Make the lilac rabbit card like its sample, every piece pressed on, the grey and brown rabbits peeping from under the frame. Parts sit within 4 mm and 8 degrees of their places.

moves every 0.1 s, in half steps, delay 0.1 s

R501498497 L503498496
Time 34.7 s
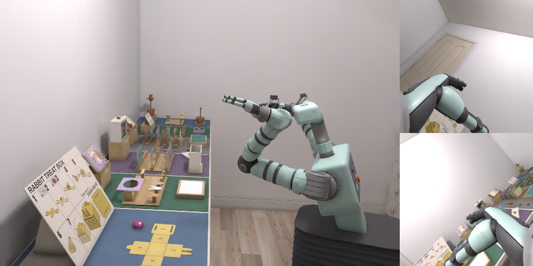C515 R585585684429498430430501571081t513490603i518589604m503590605e650607764 L533565605417490554549533581080t513510603i518411604m503411605e559637635

R503494496 L503492498
R507482496e500494500 L507482496e494500481
R509470495501500502500e502482499 L509472495501500502500e490496466
R508460493e508470498 L509462492e495492462
R506456494e510466497 L508456493e501484465
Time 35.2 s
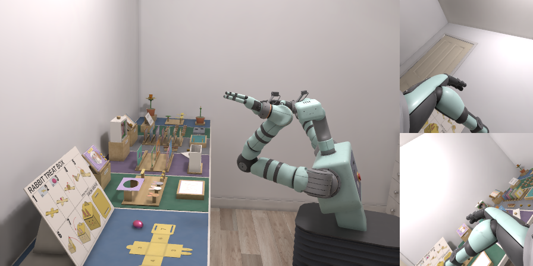C515 R586580683429498430430501571081t513490603i518589604m503590605e651605763 L534561604417490554549533581080t513510603i518411604m503411605e558635632

R505448497e510462497 L505448497e508474473
R502448499500500500500e510462497 L502448499500500500500e512474480
R500450500e511462496 L500450500e513474483
R502456499e511464496 L501456497e513478483
R502458499e511464496 L501460497e513480483
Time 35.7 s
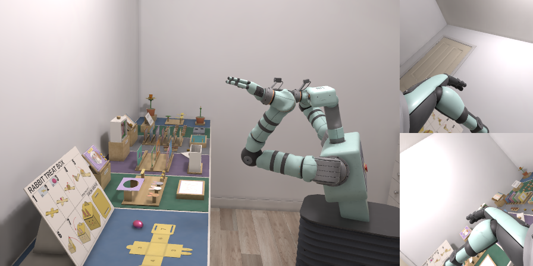C515 R587566683429497430430500571081t513490603i518589604m503590605e655591762 L535545604416489554548533581080t513510603i518411604m503411605e561624625

R501460497e511464496 L502462499e513482483
R501460497e510466497 L502460499e513478483
R502460499e510466497 L501460497e513478483
R502460499e510466497 L501460497e513476483
R499458498e507466496 L502458499e513474483
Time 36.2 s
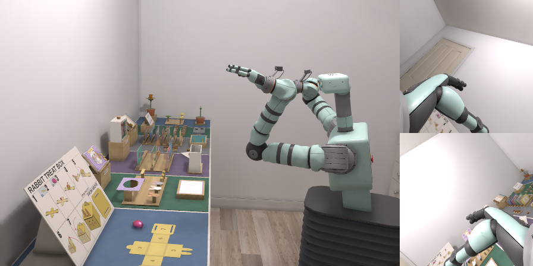C515 R587555683429497430430500571081t513490603i518589604m503590605e658581760 L534535604417489554548533581080t513510603i518411604m503411605e565616620

R499456498e507464496 L501458497e513474481
R501458497e507464496 L499458498e510474476
R502460499e507466496 L499460498e510474476
R500458500e507466496 L499458498e511472482
R499460498e504468495 L500460500e512472484
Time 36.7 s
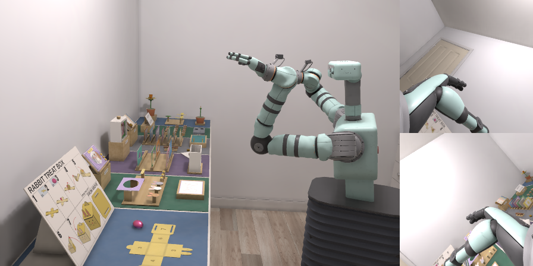C515 R587543683429497430430500571081t513490603i518589604m503590605e661570759 L534523604417489554548533581080t513510603i518411604m503411605e568607615

R499460498e503468496 L500460500e511470487
R500462500e503470496 L500462500e511470487
R500462500e503470496 L499464498e511472487
R500462500e503470496 L499464498e507472480
R499470498499500498500e501476497 L500470500499500498500e505478476
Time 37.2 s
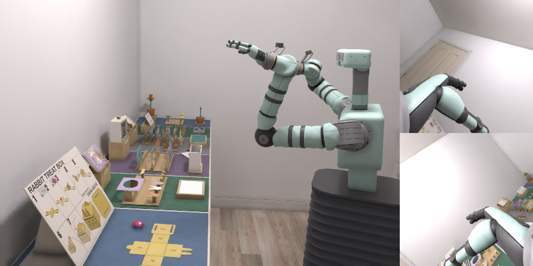C515 R586533683429497430430500571081t513490603i518589604m503590605e662561758 L533513604417490554548533581080t513510603i518411604m503411605e571598611

R499480498e499482498 L499480498e508486482
R498490501e499492498 L499490498
Re497502499
L500498500
hold
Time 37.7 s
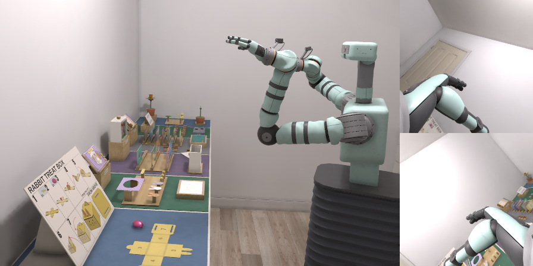C515 R585531684429498430430501571081t513490603i518589604m503590605e662559758 L532512605416491554549533581080t513510603i518411604m503411605e572597609

hold
hold
B502502504
B508508514
B515516526
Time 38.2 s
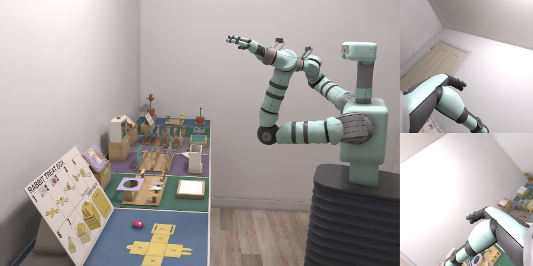C515 R584531682430497429429501570081t513490603i518589604m503590605e658559757 L533510602415490553547533582080t513510603i518411604m503411605e571597606

B521523537
B527530547
B532536556
B535541564
B538545570
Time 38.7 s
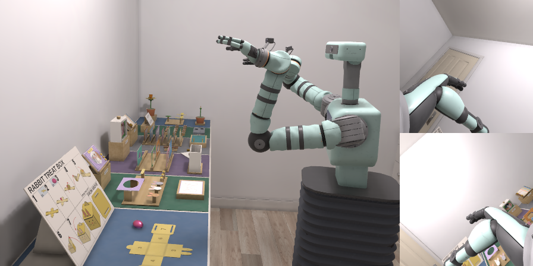C515 R553531651445498416416501555081t513490603i518589604m503590605e613559739 L518512563407491535531533589080t513510603i518411604m503411605e557597575

B540547574
B540548575
B540547574
B539546571
B536542567
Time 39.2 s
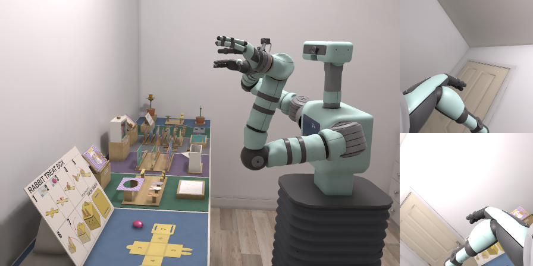C515 R523531598471498404404501529081t513490603i518589604m503590605e556559700 L514512503401491508504532594080t513510603i518411604m503411605e548596526

B533538561
B529533552
B523527542
R507496508 B517519531
B511512519
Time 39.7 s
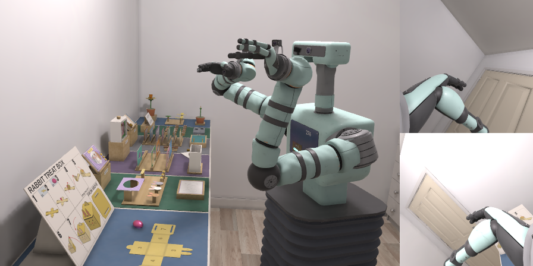C515 R513531558489498401401501511081t513490603i518589604m503590605e526559666 L522512463401491489487532594080t513510603i518411604m503411605e550596494

B505505508
hold
hold
hold
hold
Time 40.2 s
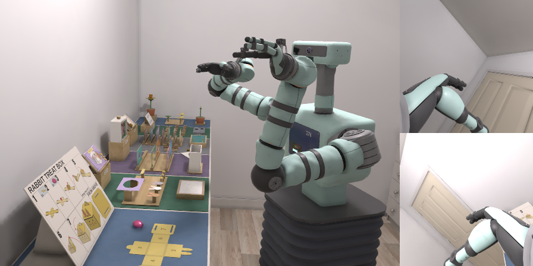C515 R513531558490497400400501510081t513490603i518589604m503590605e523559663 L523511463401490488485533593080t513510603i518411604m503411605e550596491

hold
hold
hold
hold
hold
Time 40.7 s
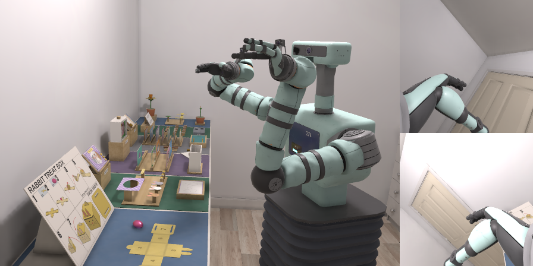C515 R512531556490498400400501510081t513490603i518589604m503590605e523559663 L522511462401491488485533593080t513510603i518411604m503411605e550597491

R503502498498498497500
R504510491496492489500
R507520484492484474500e492522498
R514530480486476459500e492528498
R520538479480470445500e488542495
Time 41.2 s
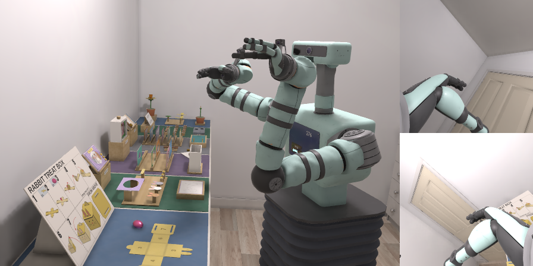C515 R514536554501492400402521497081t513490603i518589604m503590605e522563662 L522511462401491488485533593080t513510603i518411604m503411605e550597491

R525540479476464429500e487552498
R529536482470458414500e488566500 L503498501
R530528488462456400500e491578500
R527516499455454383500e498584505
R515504514450452367500e506594506
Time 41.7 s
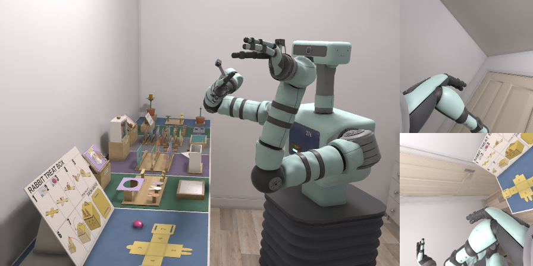C515 R521544550513450414462577449081t513490603i518589604m503590605e519582662 L522511462401491488485533593080t513510603i518411604m503411605e550597491

R494490533444454355500e514604508
R463484553437456347500e525608511
R432488575428456341500e537612513
R399500598420458338500
R373528617411462339500
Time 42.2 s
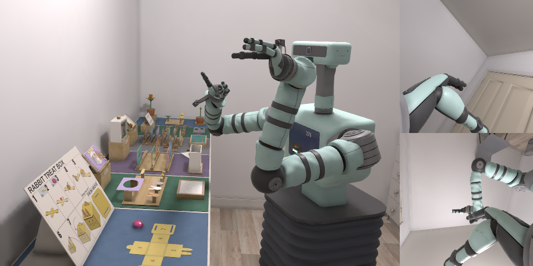C515 R504542569442436450568495427081t513490603i518589604m503590605e528611667 L522511462401491488485533593080t513510603i518411604m503411605e550597491

R359564637402470342500
R358604651395480350500e587598515
R372644660390492362500e594590511
R397674664390504374500e599576513
R431692658395514387500e599560513
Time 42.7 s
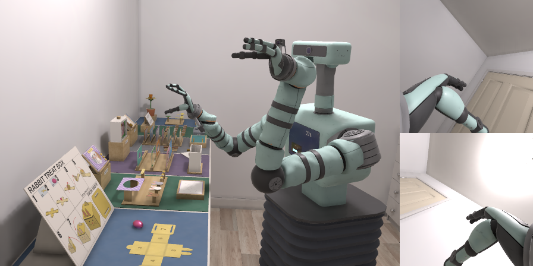C515 R467577611408511463485401506081t513490603i518589604m503590605e552634673 L522511462401491488485533593080t513510603i518411604m503411605e550597491

R469698648403524401500e595548510
R500692635412532414500e590536509
R525674617426536425500e581526505
R542648596437536437500e570518502
R549622575451534450500e558512502
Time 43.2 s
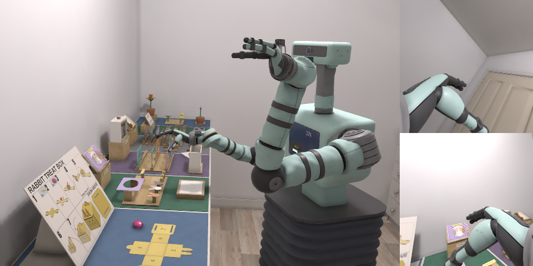C515 R468628646422549460443471576081t513490603i518589604m503590605e578643676 L522511463401491488485533593080t513510603i518411604m503411605e550597491

R546592557464528461500e544506500
R536562539475520473500e530504499
R523534521487512485500e516502500
R511510508496506493500
hold
